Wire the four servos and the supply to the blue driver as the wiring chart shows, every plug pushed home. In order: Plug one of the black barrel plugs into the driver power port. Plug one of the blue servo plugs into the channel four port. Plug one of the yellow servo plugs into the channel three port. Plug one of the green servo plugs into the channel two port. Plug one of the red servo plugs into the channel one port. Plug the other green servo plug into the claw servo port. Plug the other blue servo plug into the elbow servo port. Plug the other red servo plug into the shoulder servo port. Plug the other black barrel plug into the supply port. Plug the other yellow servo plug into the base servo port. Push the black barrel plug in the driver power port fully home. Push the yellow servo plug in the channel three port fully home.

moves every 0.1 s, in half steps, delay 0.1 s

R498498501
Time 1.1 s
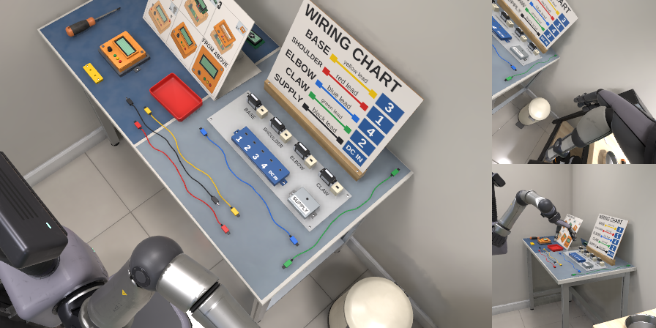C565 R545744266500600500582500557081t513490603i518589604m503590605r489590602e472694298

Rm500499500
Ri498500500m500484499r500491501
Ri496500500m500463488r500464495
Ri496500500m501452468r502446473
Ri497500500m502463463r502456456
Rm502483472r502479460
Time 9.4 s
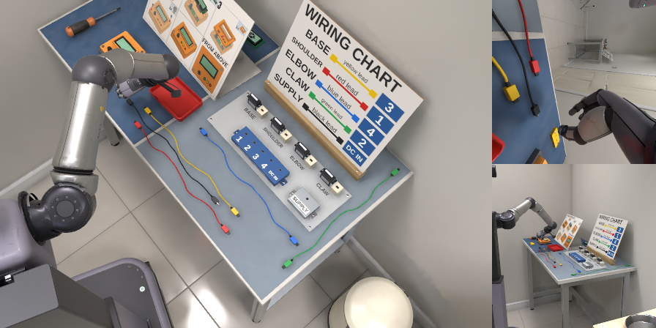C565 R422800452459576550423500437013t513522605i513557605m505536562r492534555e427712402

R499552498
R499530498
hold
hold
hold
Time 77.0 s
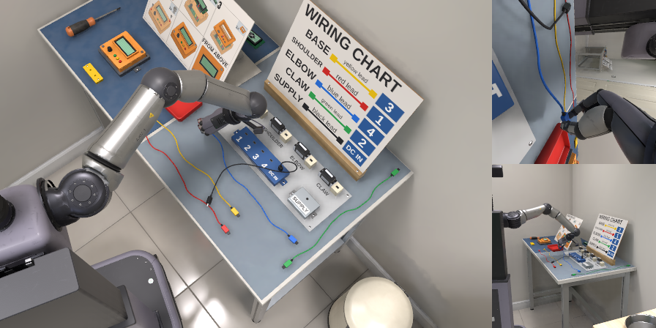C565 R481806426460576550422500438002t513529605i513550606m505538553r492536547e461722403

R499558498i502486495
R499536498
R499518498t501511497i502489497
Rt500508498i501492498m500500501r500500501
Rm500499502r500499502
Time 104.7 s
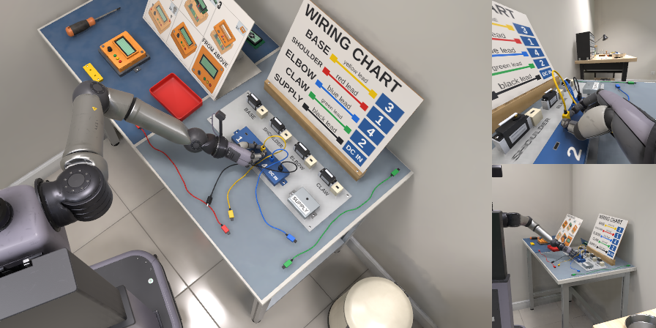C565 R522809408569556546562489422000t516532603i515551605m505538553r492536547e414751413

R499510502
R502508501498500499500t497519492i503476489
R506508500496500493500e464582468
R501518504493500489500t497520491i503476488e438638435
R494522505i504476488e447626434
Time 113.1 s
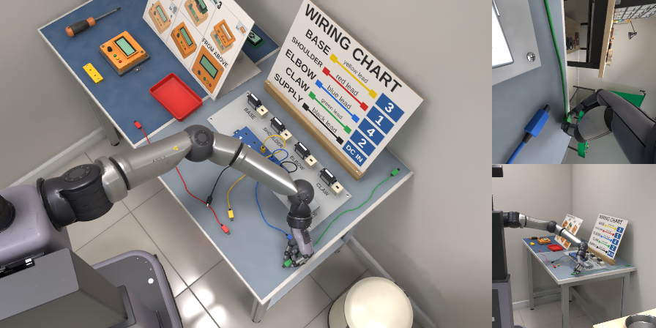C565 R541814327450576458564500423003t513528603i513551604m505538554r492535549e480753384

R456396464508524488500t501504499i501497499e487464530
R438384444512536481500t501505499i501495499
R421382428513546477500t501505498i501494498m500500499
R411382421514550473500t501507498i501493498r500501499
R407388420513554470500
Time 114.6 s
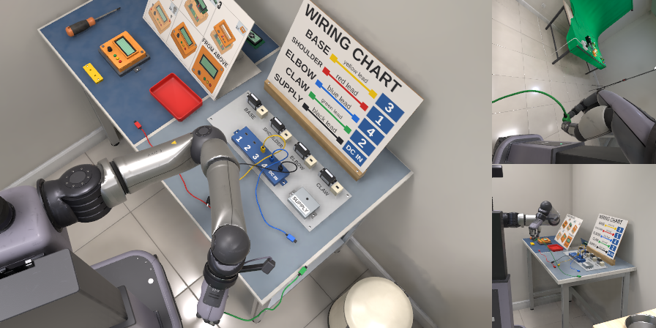C565 R492751287490599504470500405002t512529604i513550605m506538553r492536547e487738375

R457496656501470511500t501506498i501494498
R461500659503468511500t501507498i501493498
R464502656503468511500t501508498i501492498m500500499r500500499e381544606
R466502657503468511500t501509497i501491497e352514612
R469500660503466511500m500500498e326486609
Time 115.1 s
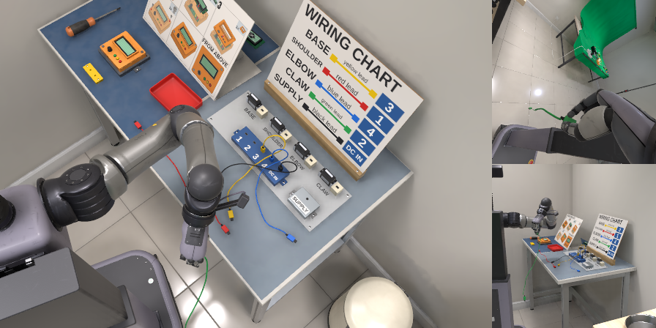C565 R482749318485599501489499401002t512529604i513550605m506537555r492536548e469750397

R470498662501466511500t501510497i502490496r500500499e306462590
R475498662501466511500e298448567
R483498662502464509500e313446538
R492496660500462506500e339454515
R514498656501460504500e387470502
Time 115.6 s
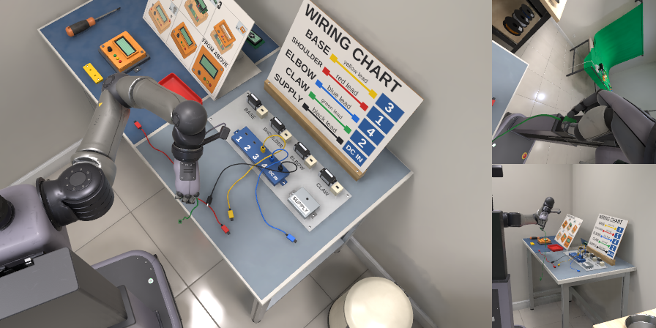C565 R477750349478597497511499401002t512529604i514550605m506537553r492536547e429744415

R534506650502460499500e422462495
R560526635510462482500
R573546618517466463500
R578566603526470449500
R577578590532474443500
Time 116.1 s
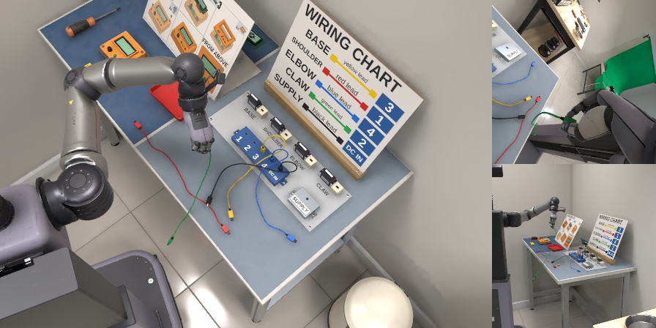C565 R485753383486599494541500409002t512529604i514550605m506537553r492536547e412739414

R574584581537476440500
R572588572539480441500
R570594567541482441500
R568600564542482442500e475600463
R566608559544484442500
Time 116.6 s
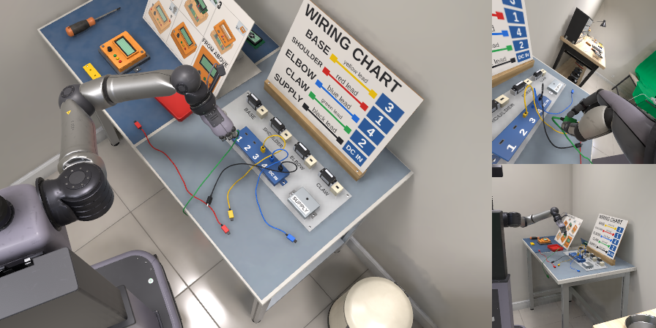C565 R503771402527594519556501417002t512529604i514550605m506537553r492536547e405754410

R563612554543486446500
R549606540536490456500
R534598527528492469500
R517580513
R507560504
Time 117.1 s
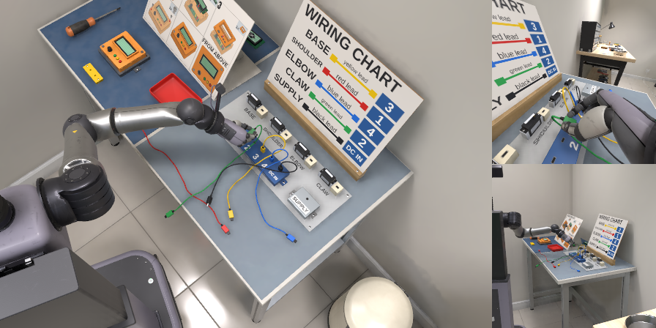C565 R516793414553570547565502424002t512529604i514550605m506537553r492536547e403774401

R501536498503500497500t503509498i501493498
Rt502505499i500496499
Ri500497499m500500502r500500501
Rt501504499r500499502
Rm500500503
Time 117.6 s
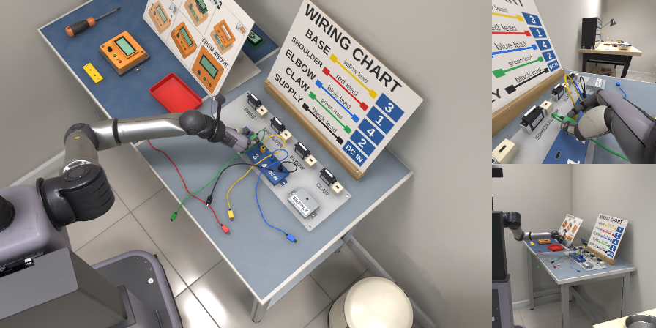C565 R517801415556567550565502424003t513529604i513551605m506537553r492536547e402778398

Rr500499502
hold
hold
hold
R496482499494500505500
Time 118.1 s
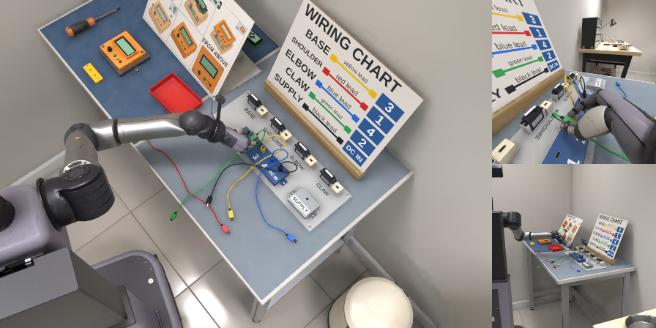C565 R517802415556567550565502424003t513529604i513551605m506537556r492535550e402778398

R494464500490500512500
R490448499485502516500
R488438498482502520500
R487428496481502521500e517452534
R485420495478502525500t499504499
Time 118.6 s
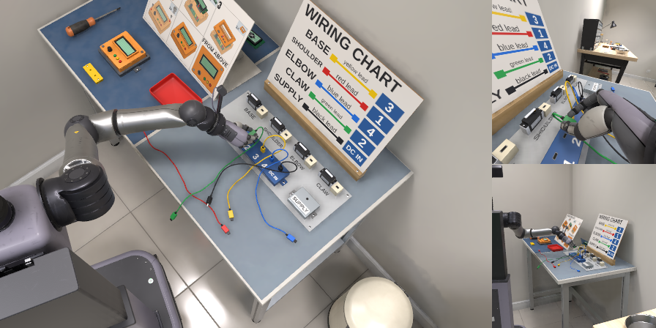C565 R515795415550575544565501424003t514529604i513551605m506537556r492535550e404772402

R481406492476504526500
R478396491475504528500
R474388490475504528500
R470386487477504529500t501506498i501494499
R469384485479504527500t501507498
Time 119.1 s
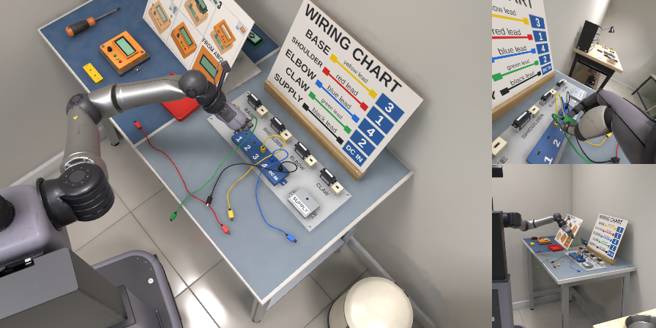C565 R511775413535590528563500422003t512529604i513551605m506537556r492535550e408758410

R468386482482504524500t501508498i501492498m500500499r500501499e526430518
R466386480484502520500i501491497m500500498r500501498e523434513
R465388479486502519500t501509497i501490496
R461388478487502517500t501510497m500500498
R459390475489502516500r500501499
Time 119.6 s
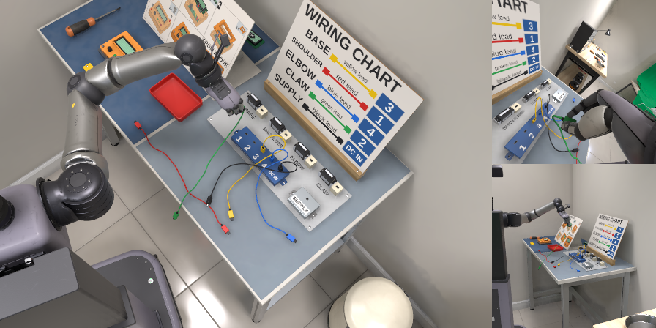C565 R504753410520597515561500421002t512529604i513550605m506537555r492536548e413742414

R459390475490502514500
R458392473490502514500e500422494
R458392473490502514500e496408486
R456392472490502514500e484398476
R453394469492502512500e487406473
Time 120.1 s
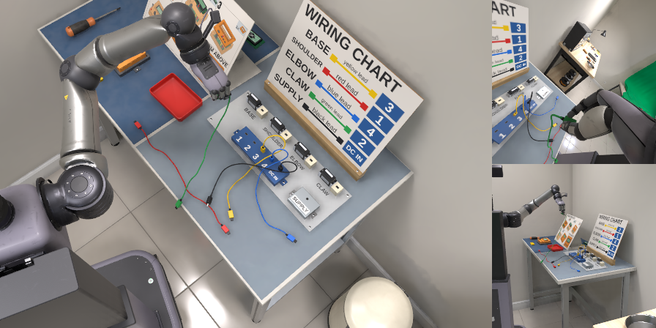C565 R495729404509599506560500420002t512529604i513550605m506537553r492537547e413725414

R452398465493506510500t501509497i501492498e493420473
R461414449496514507500t501510496i501491497e496428472
R477432430496522505500e505442476
R504454409498530501500t501509497i502490497
R527472397500536500500
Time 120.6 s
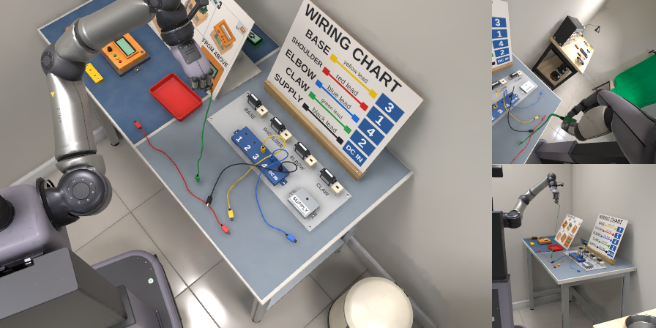C565 R486707394501600501554500416002t512530604i513550605m506537553r492537547e411707408

R542486394501540498500t501506498i501493498
R550490394501540498500t500504499i500496499m500500501r500499501
R550492396499538498500m500500502r500499502
R550494402499536496500t501504499
R547496412499534496500m500500502r500499502e578486484
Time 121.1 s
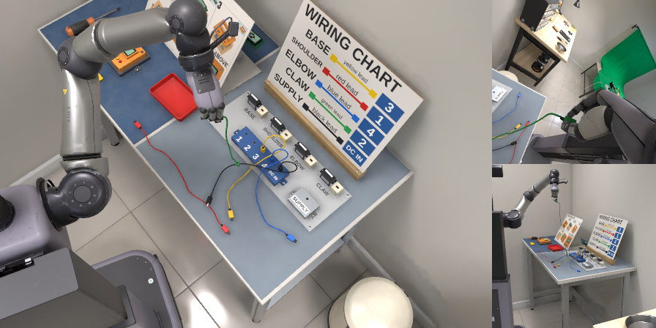C565 R494703375501600501530501405003t512529604i513551605m506537554r492536548e424700405

R542496423501530496500e572490482
R537498434501526496500
R532498443499522496500
R527498452499518496500
R523498457499516498500
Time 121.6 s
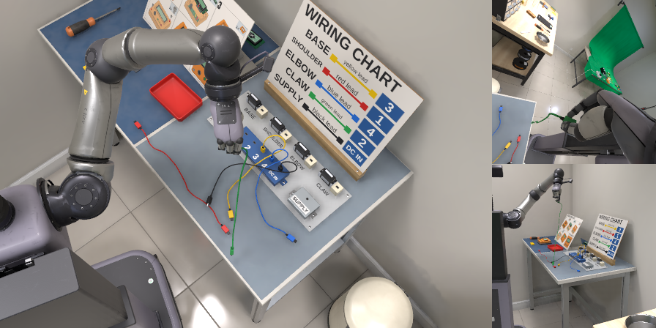C565 R505702356504600501506501400003t513529604i513551605m506537556r492535550e439697401

R521498465499514498500
R518498468499512498500
R514498473499510498500
R511498476501508498500
R510498482501508498500
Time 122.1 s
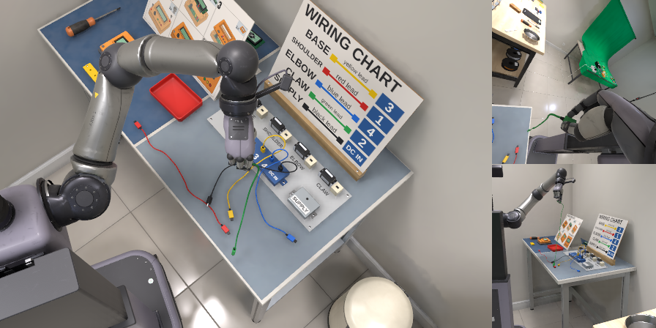C565 R510702348506600500495500400003t513529604i513551605m506537556r492535550e447695398

R507500483501506498500
R503500489
hold
hold
hold
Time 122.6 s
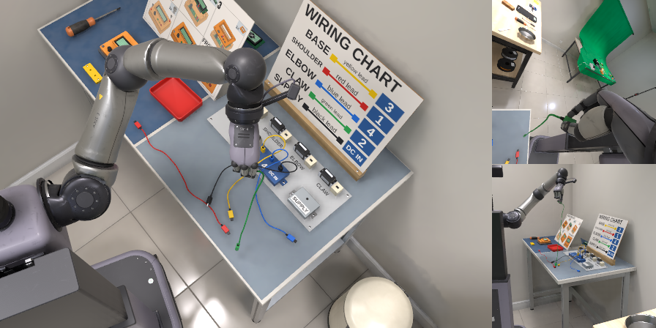C565 R512702345507600500491500400003t513529604i513551605m506537556r492535550e449695396

hold
hold
R498498499
hold
hold
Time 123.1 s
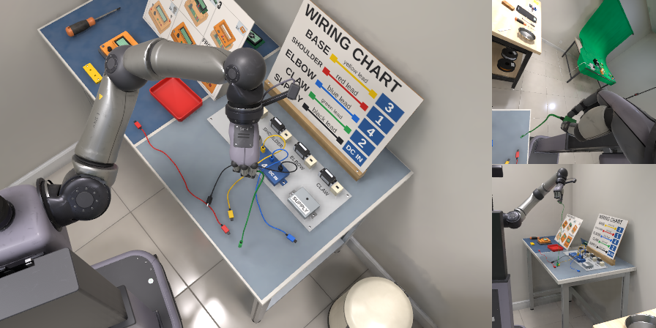C565 R512702345507600500491500400003t513529604i513551605m506537556r492535550e449695396

hold
hold
hold
hold
hold
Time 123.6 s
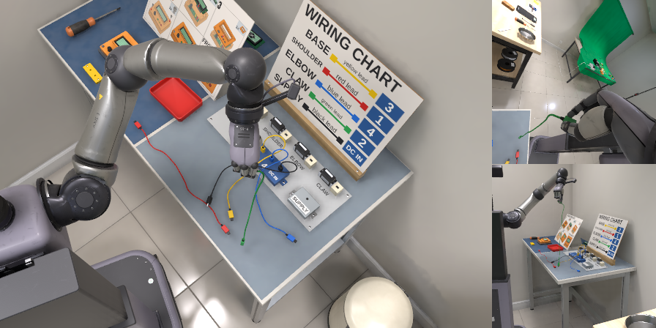C565 R512702345507600500491500400003t513529604i513551605m506537556r492535550e449695396

Rt499504499m500500501
hold
hold
hold
hold
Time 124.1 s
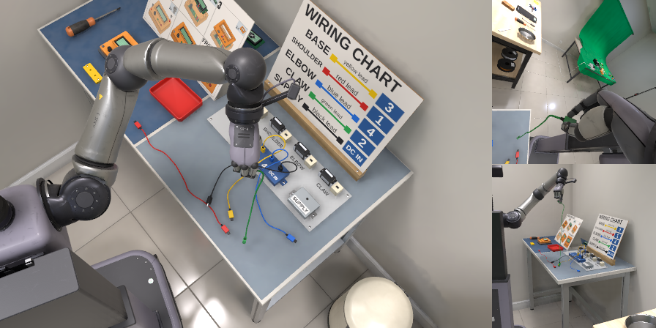C565 R512702345507600500491500400003t511529604i513551605m506537557r492535550e449695396

hold
hold
hold
hold
hold
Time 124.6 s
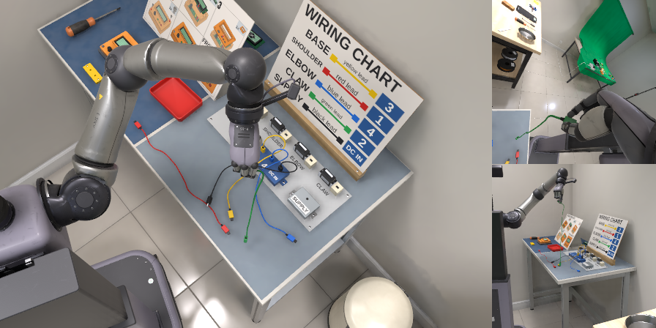C565 R512702345507600500491500400003t511529604i513551605m506537557r492535550e449695396

Rt502504499
hold
hold
hold
hold
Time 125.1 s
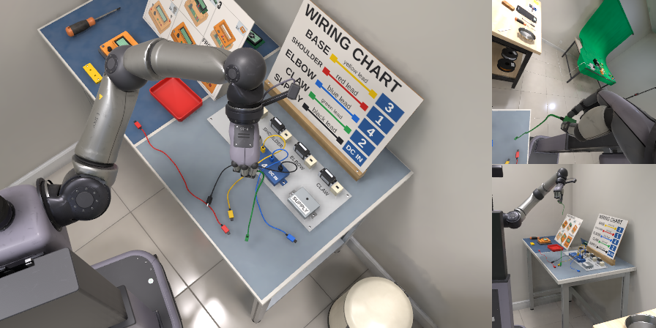C565 R512702345507600500491500400003t513528604i513551605m506537557r492535550e449695396

hold
hold
hold
hold
hold
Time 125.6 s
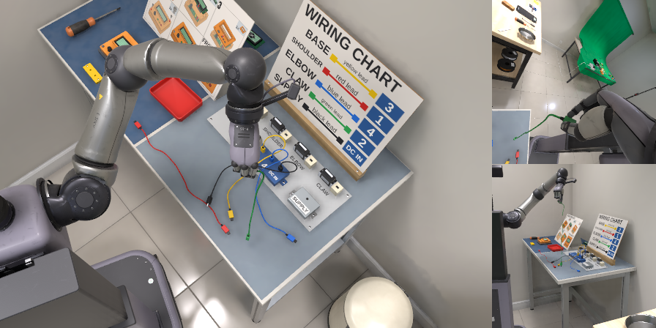C565 R512702345507600500491500400003t513528604i513551605m506537557r492535550e449695396

hold
hold
hold
hold
hold
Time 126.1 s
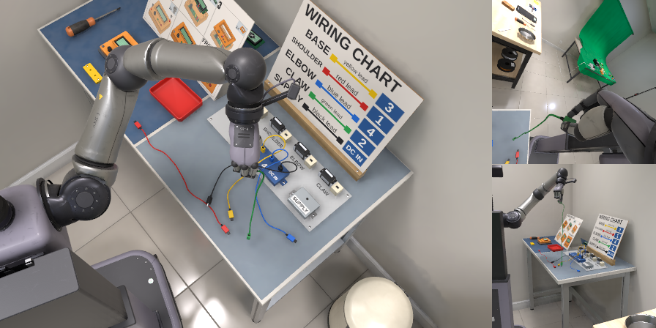C565 R512702345507600500491500400003t513528604i513551605m506537557r492535550e449695396

hold
hold
hold
hold
hold
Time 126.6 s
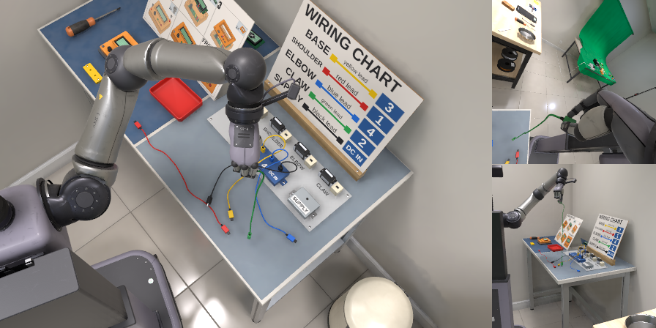C565 R512702345507600500491500400003t513528604i513551605m506537557r492535550e449695396

R501500498
R511504493t499504499i501495498
R525512485
R538524478
R541538481
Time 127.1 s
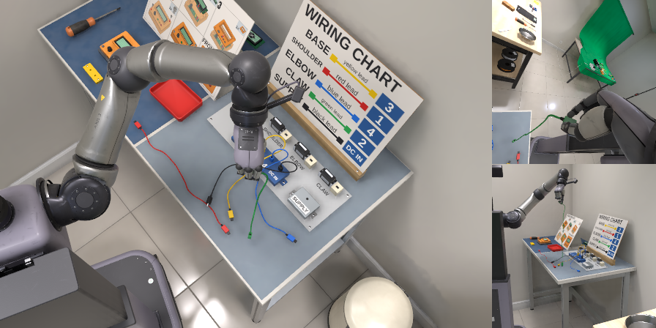C565 R514703344507600500491500400003t512528604i513550605m506537557r492535550e451695395

R517552507499504498500
R483562537500506494500
R454564563498508491500t501505499
R439562578498510487500t502505499
R430556579498512485500t502507498i501495498m500500499
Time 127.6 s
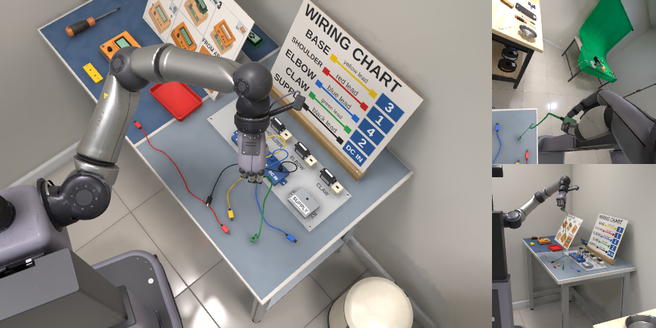C565 R515716349510599499488500401003t511528604i513550605m506537557r492535550e450700400

R425552578497514482500t502508498i501494498r500500499
R421548575497516480500t501509497i501492498m500500498r500501498e412582551
R419548574496518480500t501509497m500500498
R421552575496520480500t501510497i501490497m500500498r500501498
R427556576494522479500m500500498
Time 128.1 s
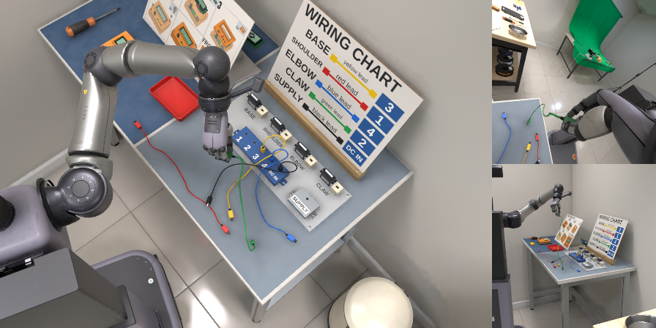C565 R499727366525597494477500403002t512529604i513550605m506537555r492536548e430717412

R433562578493524481500
R437566577493526481500
R442572575494528484500e437578496
R445576571494528486500e436546489
R446580567495530488500e433514486
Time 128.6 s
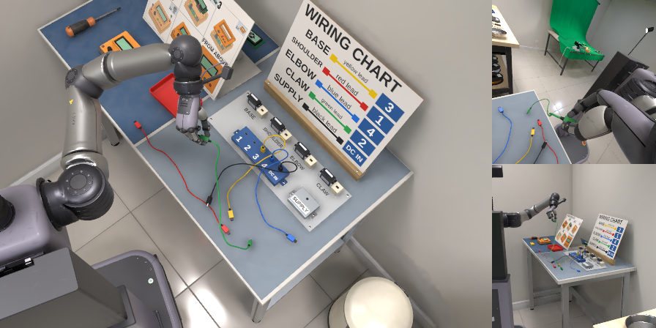C565 R486740381536592484461500408002t512529604i513550605m506537553r492536547e413737415

R449582566495530490500e438492485
R450584562495530490500e446480486
R453586561495530490500e462476489
R454590557494528492500e473476492
R456592556494526492500e485474493
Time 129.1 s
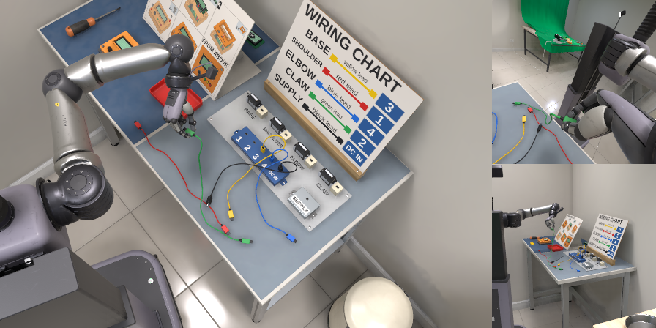C565 R475760396539587470439499420002t512529604i513550605m506537553r492536547e401737412

R457594554496524493500e496472499
R459596553496522493500e508486502
R460596549496520493500e513492504
R461600547495518494500e519502506
R461598547497514497500e521508506
